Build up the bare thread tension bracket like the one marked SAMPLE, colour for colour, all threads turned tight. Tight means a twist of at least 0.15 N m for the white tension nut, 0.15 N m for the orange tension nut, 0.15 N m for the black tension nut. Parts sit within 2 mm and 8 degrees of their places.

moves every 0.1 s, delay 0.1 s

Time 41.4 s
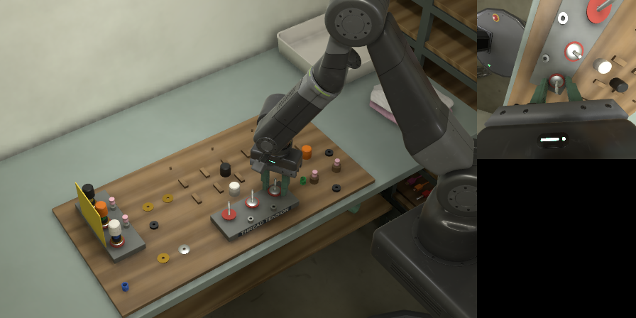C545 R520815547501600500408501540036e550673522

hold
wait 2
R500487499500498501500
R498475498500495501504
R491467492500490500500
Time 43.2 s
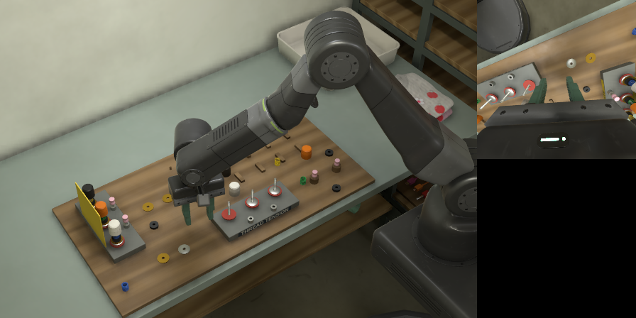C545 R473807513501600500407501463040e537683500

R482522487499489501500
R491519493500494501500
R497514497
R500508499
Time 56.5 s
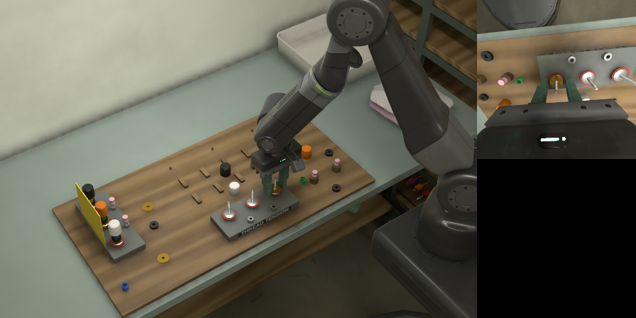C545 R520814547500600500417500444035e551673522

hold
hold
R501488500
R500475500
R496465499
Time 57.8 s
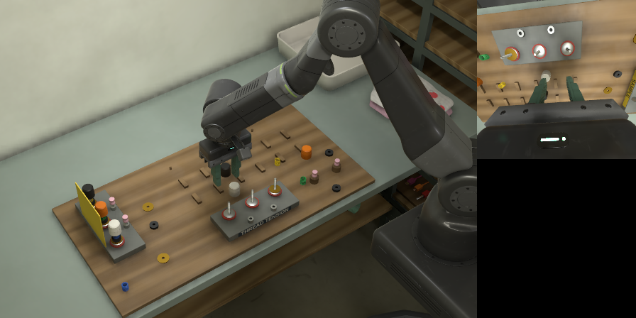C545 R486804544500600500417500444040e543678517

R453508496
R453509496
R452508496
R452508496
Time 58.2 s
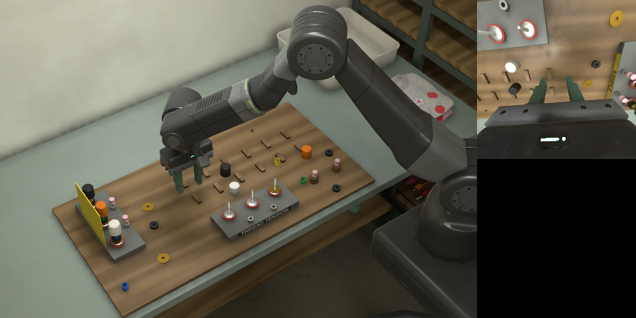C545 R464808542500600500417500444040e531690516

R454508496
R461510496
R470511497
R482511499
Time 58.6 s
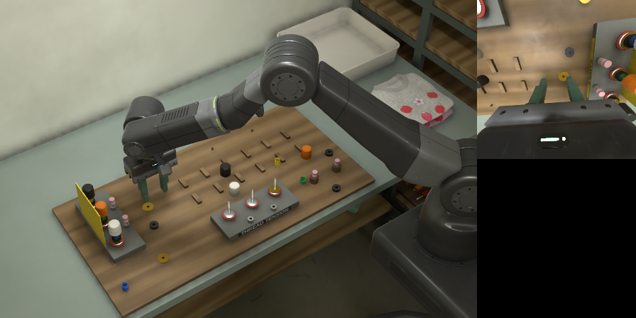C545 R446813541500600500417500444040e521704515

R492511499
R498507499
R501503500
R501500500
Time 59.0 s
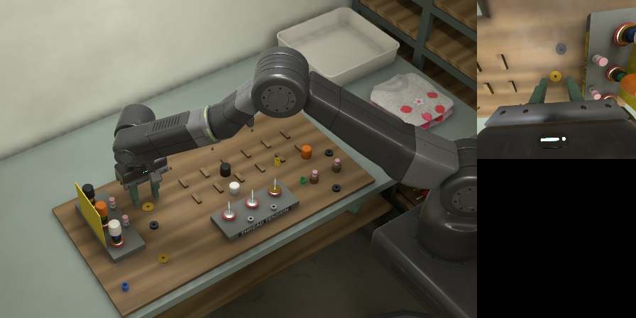C545 R444816541500600500417500444040e519708515

hold
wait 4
R502498500
hold
hold
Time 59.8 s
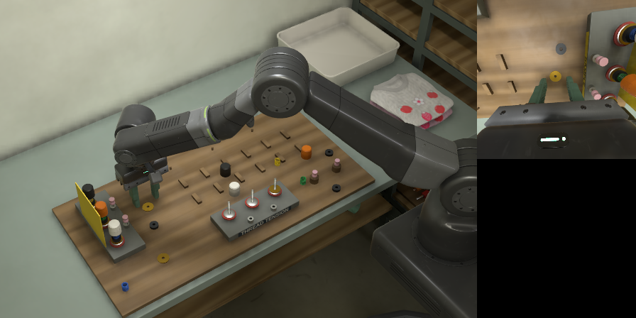C545 R444816541500600500417500444040e519708515

hold
R503504500
R504509500
R503512500
R501512500
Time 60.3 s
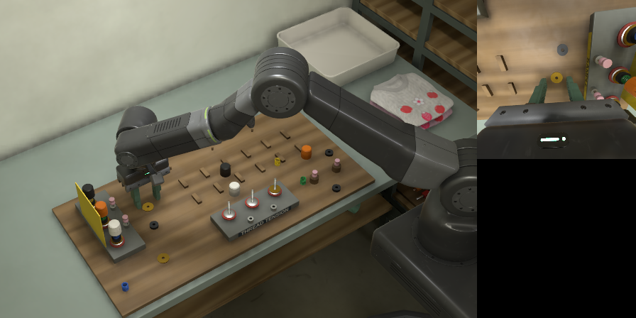C545 R445819541500600500417500444040e518709515

R501509500
R501504500
hold
R501499500500500500482
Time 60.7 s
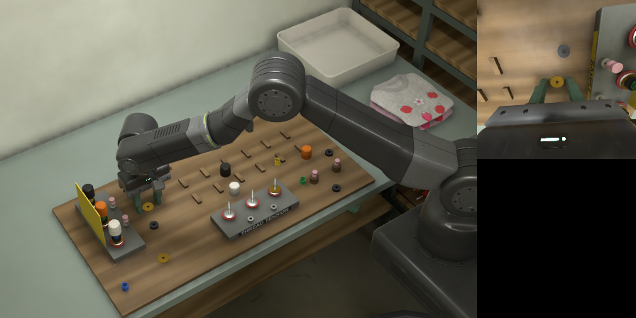C545 R445823541500600500417500444040e517711516

hold
hold
hold
hold
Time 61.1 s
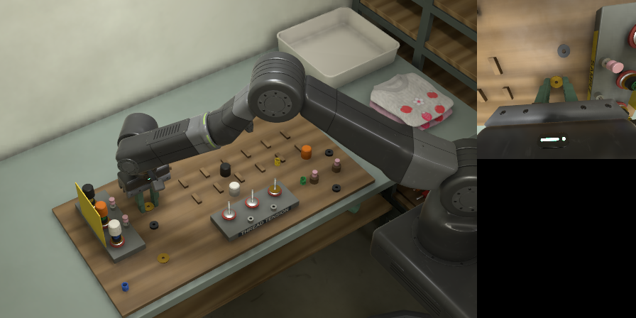C545 R445823541500600500417500444025e517711516

hold
R504488499
R509476499
R522470499
R535472499
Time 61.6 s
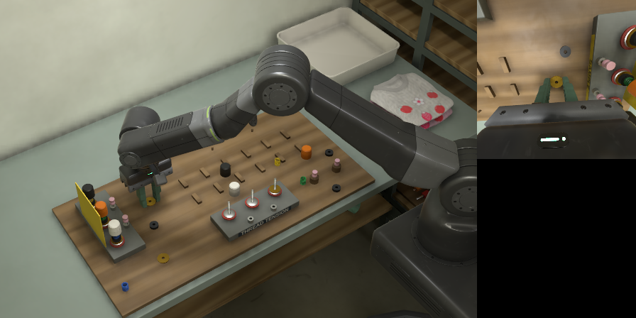C545 R451813540500600500417500444025e521703515

R543477498
R547483497
R549487497
R549489498
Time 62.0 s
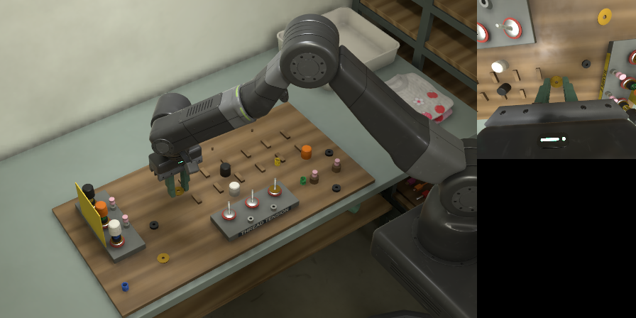C545 R472806540500600500417500444025e534686515

R549490498
R550490497
R550490497
R548490498
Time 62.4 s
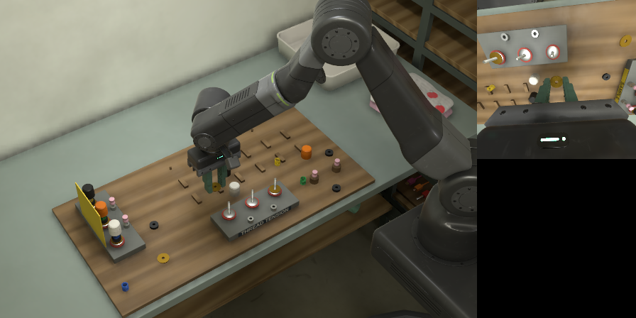C545 R490803539500600500417500444025e547675514

R542493498
R535496498
R523501499
R513505500
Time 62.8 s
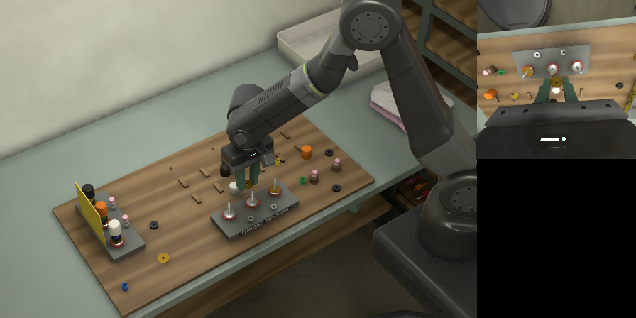C545 R505802538500600500417500444025e555669514

R506505500
R503503500
R501501500
hold
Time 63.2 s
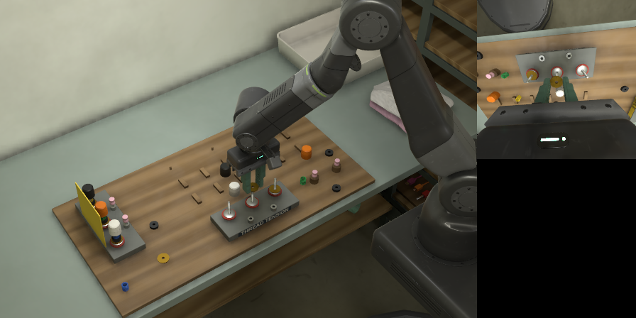C545 R506803538500600500417500444025e554669514

hold
R501501500
R501503500
R501504500
R501506500
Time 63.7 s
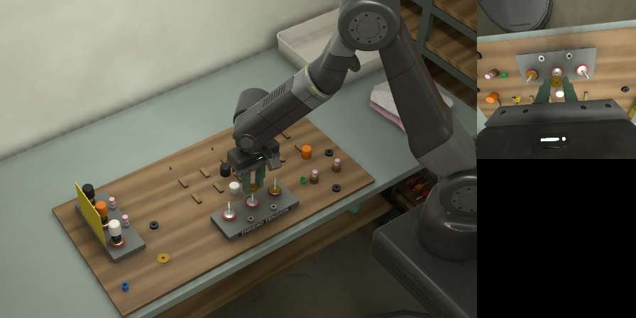C545 R506805538500600500417500444025e553670514

R501512500
R501517500
R501517500
R501514500
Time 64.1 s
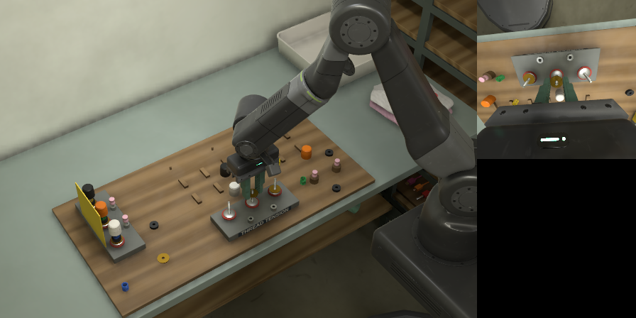C545 R506811538500600500417500444025e548673515

R502509500
R502505500500500500511
R501502500
hold
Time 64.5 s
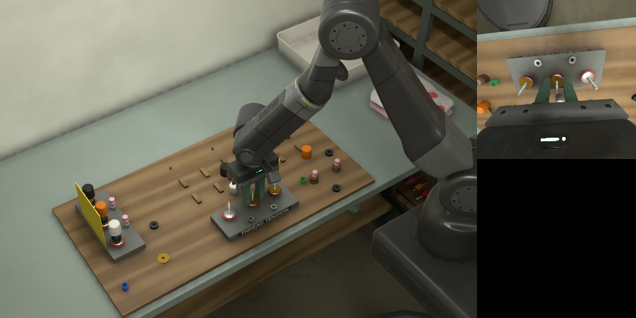C545 R506814538500600500417500444025e546675515

hold
hold
hold
hold
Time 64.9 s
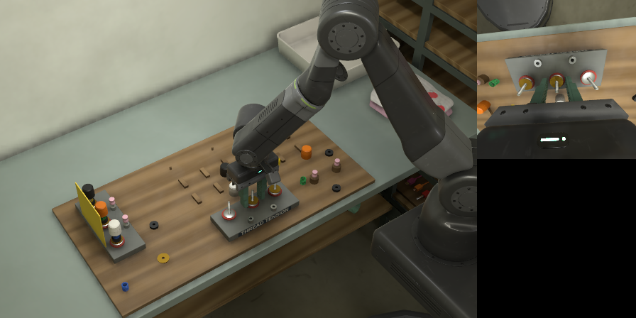C545 R506814538500600500417500444036e546675515

hold
R501488500
R499475499500500500504
R493465494
R486462489
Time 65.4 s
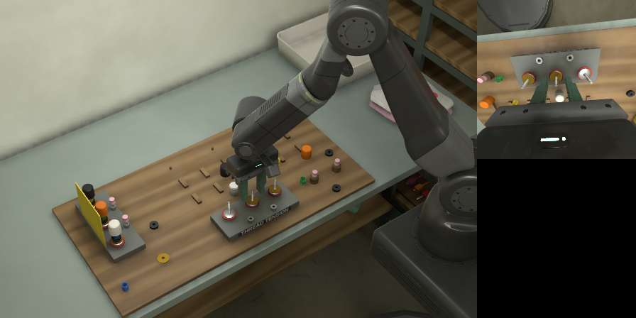C545 R504803537500600500417500444040e552671513

R476470482
R467483477
R463497474
R463505473
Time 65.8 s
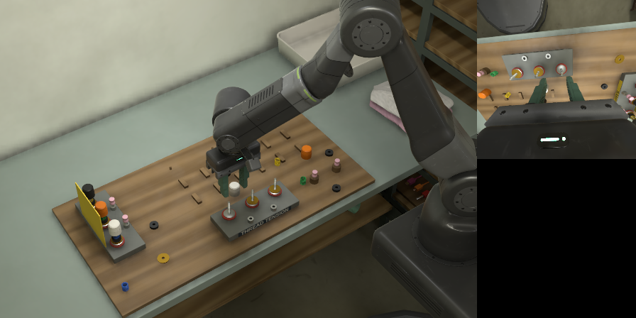C545 R489798526501600500417501444040e551671508

R463511473
R463514474
R464516474
R464516474
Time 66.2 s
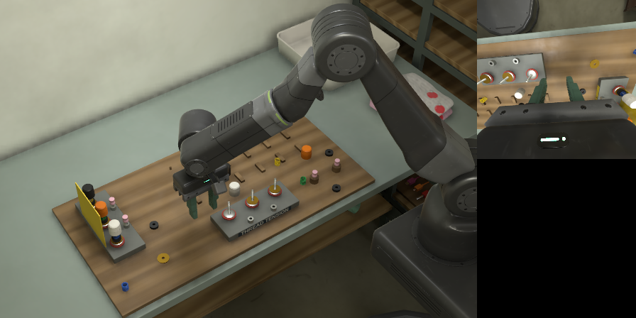C545 R475803516501600500417501444040e540680502

R464516474
R465516475
R471516480
R478516484
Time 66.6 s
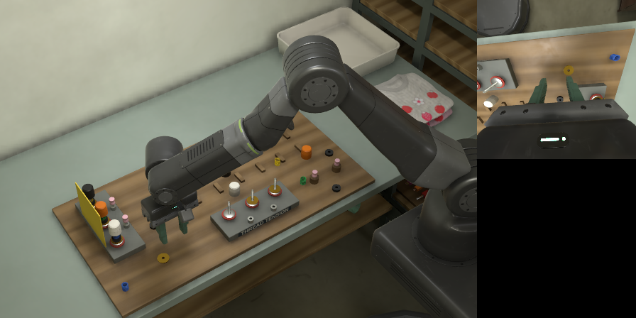C545 R459812504501600500417501444040e529691496

R488514491
R495512496
R499507499
R500503499
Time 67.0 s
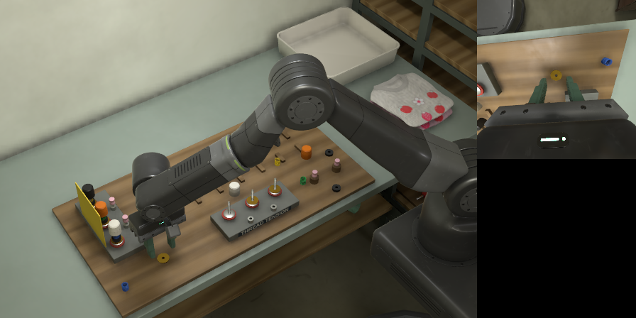C545 R456816503501600500417501444040e525697494

hold
R501499500
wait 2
R502505500
R503512500
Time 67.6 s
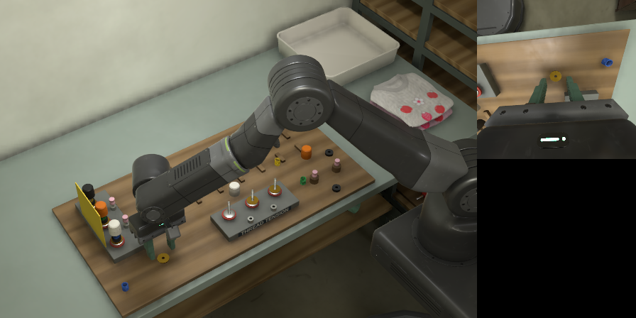C545 R456817503500600500417500444040e525697494

R503513500
R502510500
R502507500
R501504500
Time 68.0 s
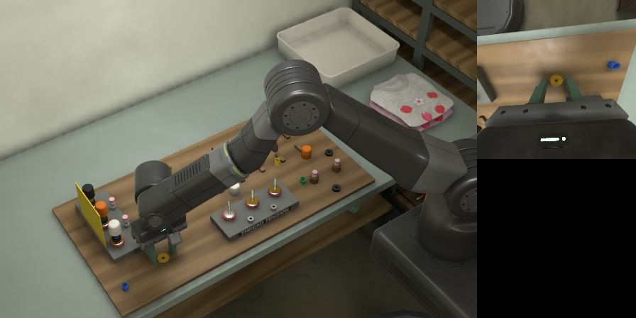C545 R456822503500600500417501444040e523700494

hold
hold
R501499500500500501483
hold
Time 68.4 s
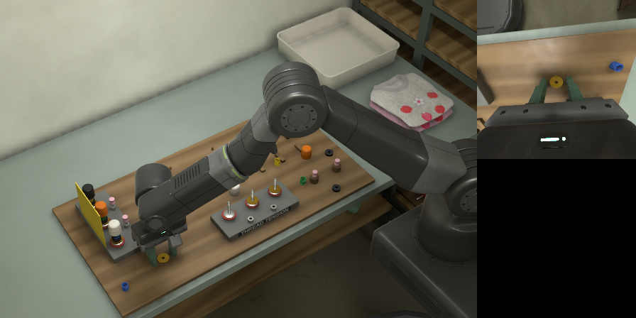C545 R456823503500600500417500444040e523700494

hold
hold
hold
hold
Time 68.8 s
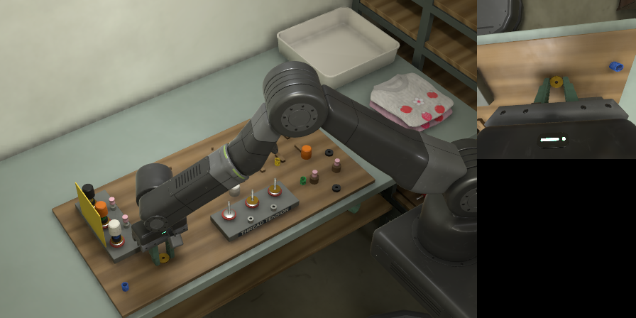C545 R456823503500600500417500444026e523700494

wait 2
R504487502
R509474505
R520467514
R532469522
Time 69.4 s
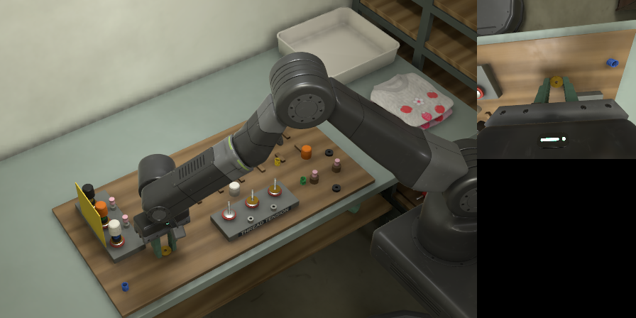C545 R462812507499600500417499444026e529692496

R539474528
R543480530500500499500
R544484531
R543486530
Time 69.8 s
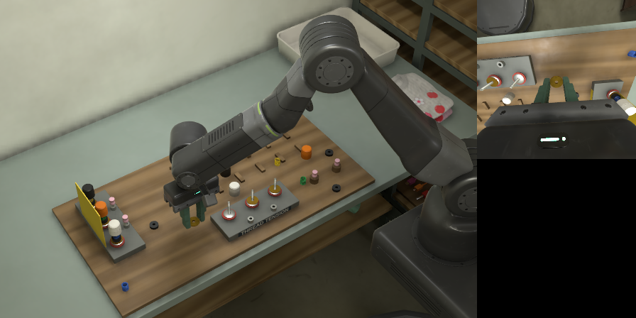C545 R478805518500600500417500444026e541679503

R538488527
R531492522
R521499514
R513504508
